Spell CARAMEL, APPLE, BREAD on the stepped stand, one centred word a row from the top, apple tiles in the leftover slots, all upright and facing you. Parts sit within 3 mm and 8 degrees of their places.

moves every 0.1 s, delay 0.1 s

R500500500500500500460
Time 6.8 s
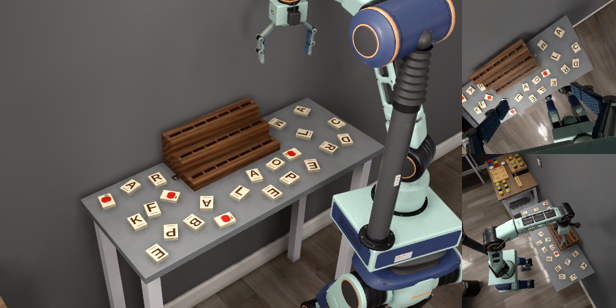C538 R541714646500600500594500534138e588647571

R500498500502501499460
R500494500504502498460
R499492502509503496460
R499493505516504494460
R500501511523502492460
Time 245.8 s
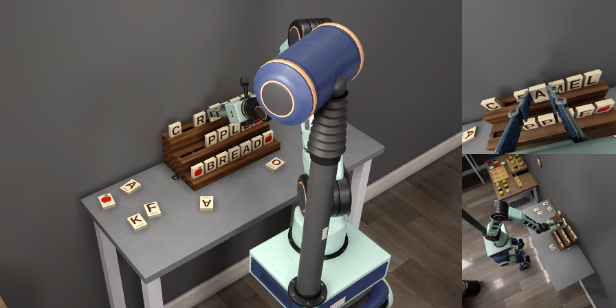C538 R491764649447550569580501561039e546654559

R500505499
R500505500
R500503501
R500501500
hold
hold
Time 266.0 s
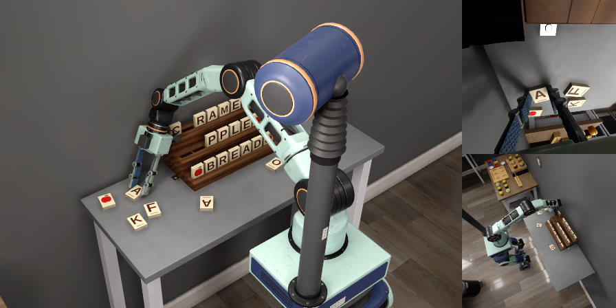C538 R430801601469587461578500438039e507693579

hold
R500494500
R501487500501499500500
R504476502505497503500
R508467505510494506500
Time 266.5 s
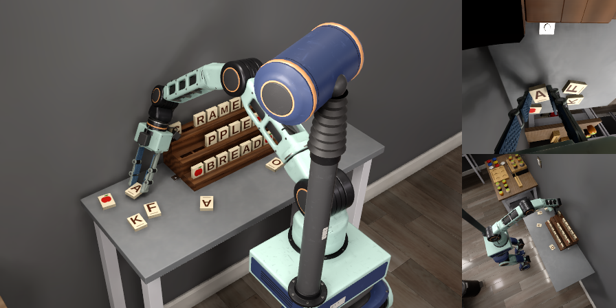C538 R430797601469587462579502439039e508692579

R515462509519489510500
R521462513526485513500
R527463517529484512500
R530464521530484509500
R532466524531483507500
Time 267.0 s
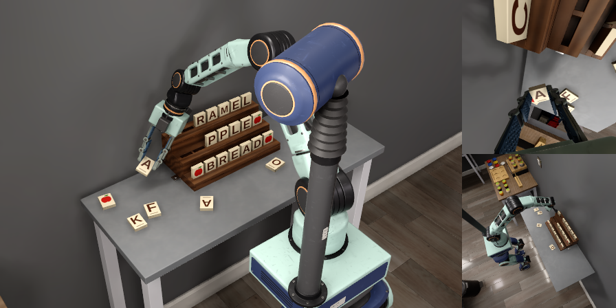C538 R439779606457590488586536463039e524667568

R534468526531484505500
R536471528532485503500
R536473528533485501500
R534479527534486498500
R533484528536487496500
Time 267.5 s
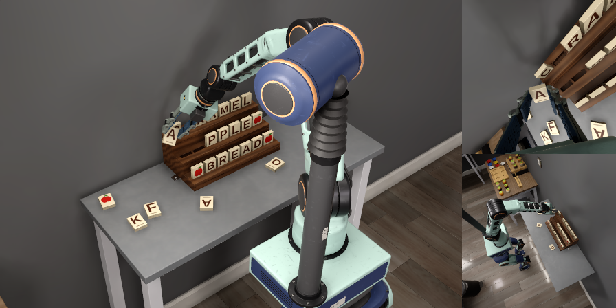C538 R460761622447579531585548522039e545652555

R528491524537488493500
R521498520536489492500
R513505515532492492500
R508510510526495492500
R504513507516498494500
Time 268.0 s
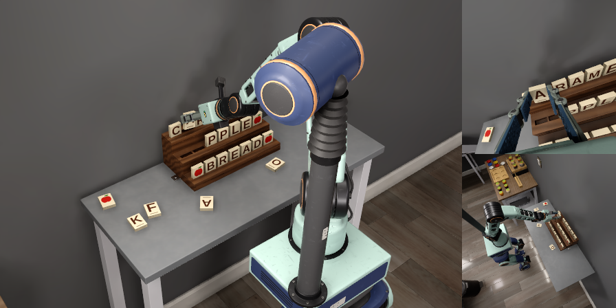C538 R471759632446557562580513558039e552651554

R500513505507500497500
R499508503
hold
hold
hold
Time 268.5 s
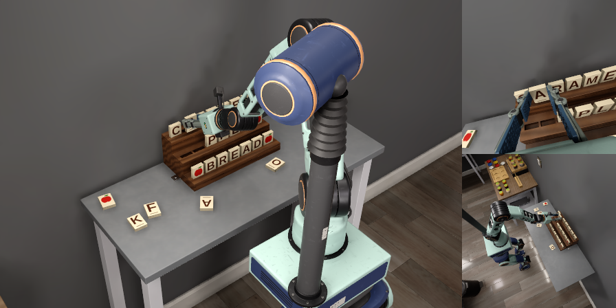C538 R472764634448550569580499560039e547654559

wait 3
R500501500500500501500
R499502501
R499503501500500501500
R499504500
R500505500
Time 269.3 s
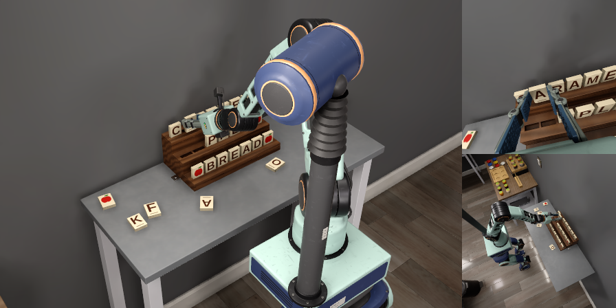C538 R472764635448550569580500560039e547655560

R500505500
R500503500
hold
hold
hold
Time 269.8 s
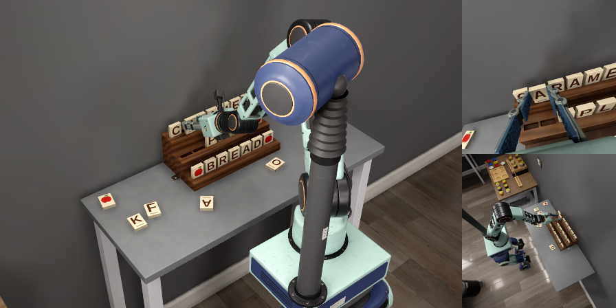C538 R472766635447549569580500560039e547656562

R500501500499500500514
hold
hold
hold
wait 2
R503496496
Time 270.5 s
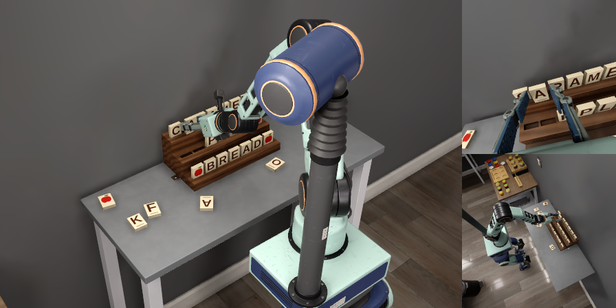C538 R472766635447550569580501560053e547656562

R506492492500499499500
R508487489500497493500
R509485488500493486500
R506485492500487478500
R502487498499482471473
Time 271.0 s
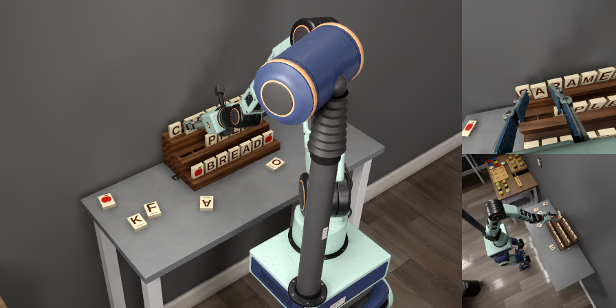C538 R475761630449555566576493564053e548650552

R498488503497478468500
R494488505496475468500
R495490508495473470500
R495493510494472471500
R495496511492472474500
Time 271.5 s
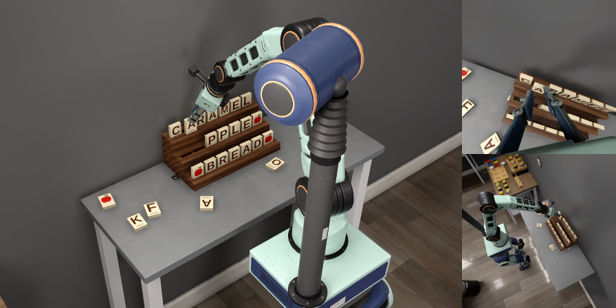C538 R473754632465583544529465589026e540647543

R492497510491470476500
R493499510489468478500
R493501509488468481500
R495503507488472485500
R497505505490477489500
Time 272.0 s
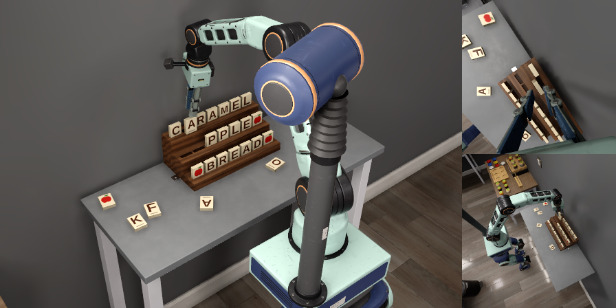C538 R470753637489599513462483591026e531660563

R498506503493485493500
R499508501496492497500
R499505500
hold
hold
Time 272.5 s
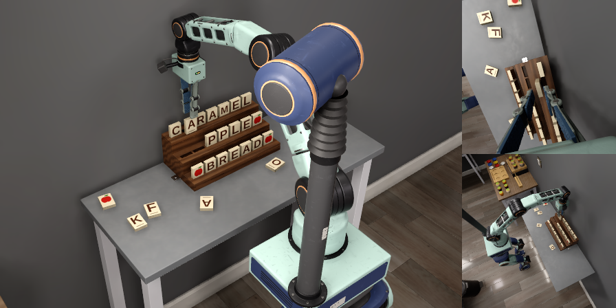C538 R469756639499600500439500579026e525671573

R500500500500500500500
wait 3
R500505499500500499500
R499511499
R499515500
R500514500
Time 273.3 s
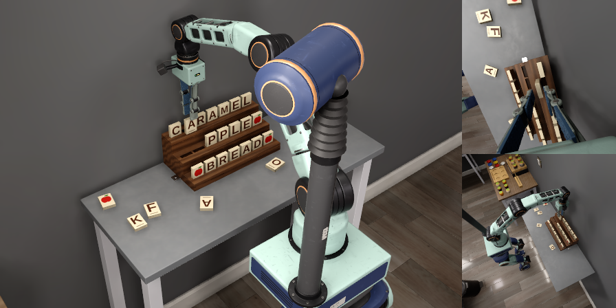C538 R469758639500600500439500579026e525672573

R500511500
R500506500
hold
hold
R500500500500501500474
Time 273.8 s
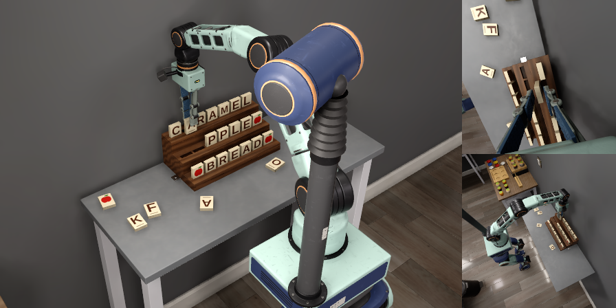C538 R469763639500600500439500579026e524673574

hold
hold
hold
hold
hold
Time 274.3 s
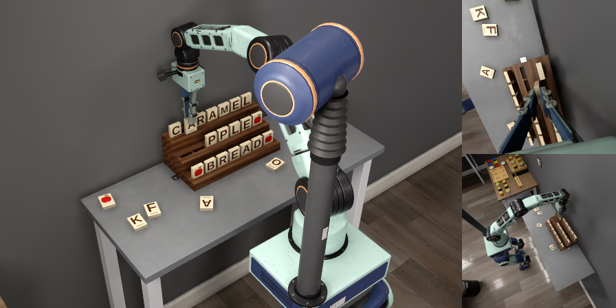C538 R469763639500600500440500580011e524673574

hold
hold
R499496501
R498493502501500500500
R496492505503500501500
